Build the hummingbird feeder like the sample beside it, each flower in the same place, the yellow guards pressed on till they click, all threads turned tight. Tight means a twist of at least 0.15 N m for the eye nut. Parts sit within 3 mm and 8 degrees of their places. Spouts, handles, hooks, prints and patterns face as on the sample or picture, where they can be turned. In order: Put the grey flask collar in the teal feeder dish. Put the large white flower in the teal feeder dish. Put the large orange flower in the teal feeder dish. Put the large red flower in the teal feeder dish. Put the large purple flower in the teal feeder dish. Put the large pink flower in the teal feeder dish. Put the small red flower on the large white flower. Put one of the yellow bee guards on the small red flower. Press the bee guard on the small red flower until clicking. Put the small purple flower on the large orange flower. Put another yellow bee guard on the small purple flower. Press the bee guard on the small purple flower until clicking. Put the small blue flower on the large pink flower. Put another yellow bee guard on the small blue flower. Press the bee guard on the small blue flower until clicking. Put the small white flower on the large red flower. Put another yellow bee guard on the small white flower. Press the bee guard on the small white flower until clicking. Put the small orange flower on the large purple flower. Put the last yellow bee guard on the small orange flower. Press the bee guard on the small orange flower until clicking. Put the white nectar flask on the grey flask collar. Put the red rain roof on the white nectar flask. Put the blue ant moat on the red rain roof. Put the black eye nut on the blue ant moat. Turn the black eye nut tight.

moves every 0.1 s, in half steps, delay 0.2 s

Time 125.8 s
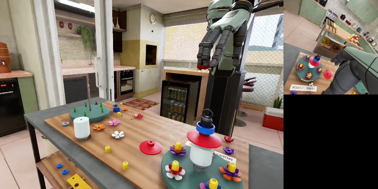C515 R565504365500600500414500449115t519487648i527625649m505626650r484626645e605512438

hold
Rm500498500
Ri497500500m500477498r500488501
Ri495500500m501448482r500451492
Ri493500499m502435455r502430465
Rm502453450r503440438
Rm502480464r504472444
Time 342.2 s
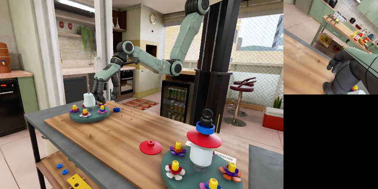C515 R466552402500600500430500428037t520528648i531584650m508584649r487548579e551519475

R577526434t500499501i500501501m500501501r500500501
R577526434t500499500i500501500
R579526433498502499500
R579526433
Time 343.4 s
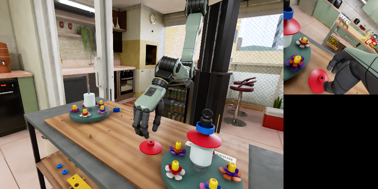C515 R508569366500600500429500430036t520529648i531584650m508584650r487548580e566520466

hold
hold
R500512500
R500524500t500501500i500499500m500498500
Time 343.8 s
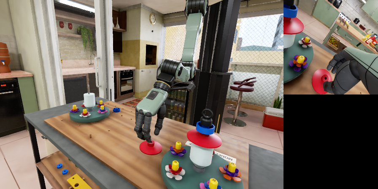C515 R509570365500600500429500430036t520529648i531584650m508584650r487548580e566520466

R499530502t500504500i500495500m500495500
R499530502m500495500
R499520502499500502500t500504500i500495500m500495500
R500508500t500503500i500495500m500495500
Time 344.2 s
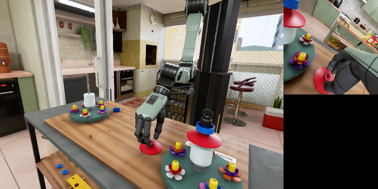C515 R509576365500600500429500430029t520531648i531580650m508580650r487548580e566520466

Rt500503500i500495500m500495500
Rt500503500i500495500m500495500
Rt500504500i500495500m500495500
Rt500499500i500495500m500495500
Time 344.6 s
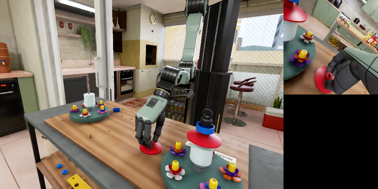C515 R509577365500600500429500430021t520535649i531574650m508574650r487548580e566520467

Rt500504499i500499499m500498499
Rt501510498i499498499m500497498r500500497
R499496502t501515496i499497498m500497497r500500496
R493478505m500495498
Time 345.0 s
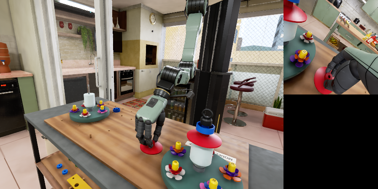C515 R509577365500600500429500430018t520535649i531573650m508573650r487548578e566520467

R484460514i499493498m500493498r500500496
R466450532500502500500t500511497i499492498
R447450547m499492497r500500497
R433454556501502498500m499493497r500501497
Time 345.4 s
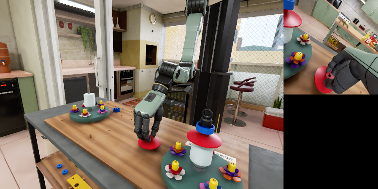C515 R505569369499600499428499430017t520537648i531573650m509573650r487548574e566521468

R429456560503504499500
R426456561502504501500t501512497i499494498r500501497
R426456561
R428456562500504500500r500501497
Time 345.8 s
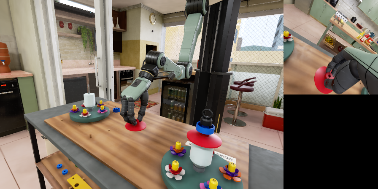C515 R488558384500600500427500432017t520536648i531572650m508572650r487550570e561521472

R427458564
R427458564502504501500
R428458562502504501500r500502499
R426458561
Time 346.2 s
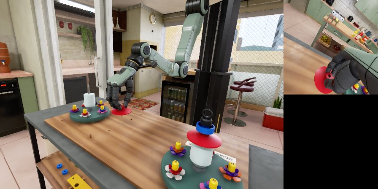C515 R474550396500600500425500434017t520536648i531572650m508572650r487550568e554520474

R427460564500504500500
R427458564
R428458562502504501500
R428456562502504501500
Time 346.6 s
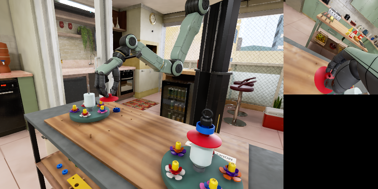C515 R457541410500600499424499435017t520536648i531572650m508572650r487552567e545517475

R428456562
R429460560500504500500
R432462559
R440466552502504501500
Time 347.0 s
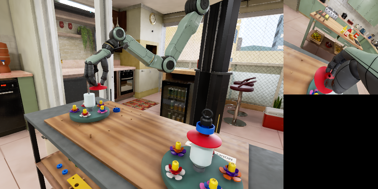C515 R441531424500600500422500437017t520536648i531572650m508572650r487552567e533511477

R450472544
R463482533
R473490522
R485498512
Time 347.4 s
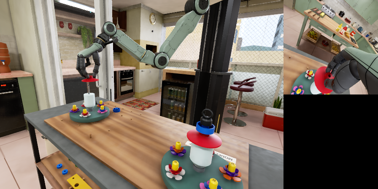C515 R429525434500600500421500439017t520536648i531572650m508572650r487552567e524506479

R493498505
hold
hold
hold
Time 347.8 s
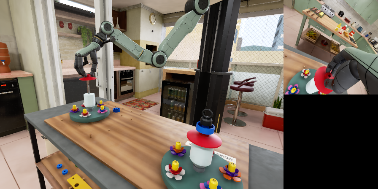C515 R427525436500600500421500439017t520536648i531572650m508572650r487552567e523505480

R501524498
R501546498
R501538498
R499516497
R501504498
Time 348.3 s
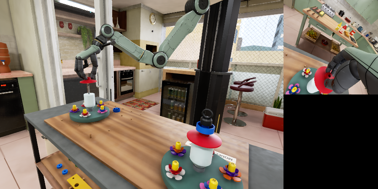C515 R428532435500600500421500439017t520536648i531572650m508572650r487552567e525507480

R503500499
R504500502
hold
R501500503
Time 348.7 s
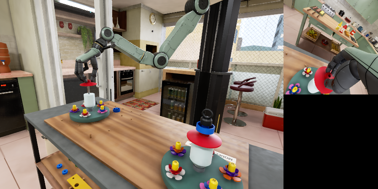C515 R428532435499600500421500439017t520536648i531572650m508572650r487552567e525507480

R498502504
R496502503
R496504498
R497510496
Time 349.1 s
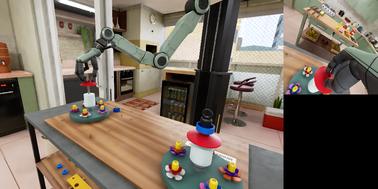C515 R428532436499600500421500439017t520536648i531572650m508572650r487552567e525507481

R499518497
R501512498
R505504498498500499500
R504500500
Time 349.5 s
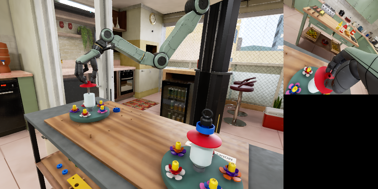C515 R427535435500600500421500439017t520536648i531572650m508572650r487552567e526508481

R504500502
R503500504
R501500503
R499500502
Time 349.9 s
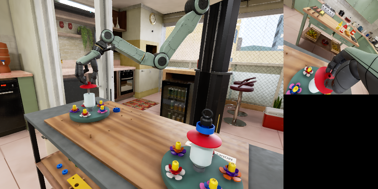C515 R428535435500600500421500439017t520536648i531572650m508572650r487552567e526508481

R498502499
R500504500
R503506499
hold
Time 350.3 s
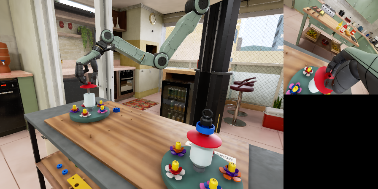C515 R427535435500600500421500439017t520536648i531572650m508572650r487552567e526508481

hold
hold
R502534501
R500560500
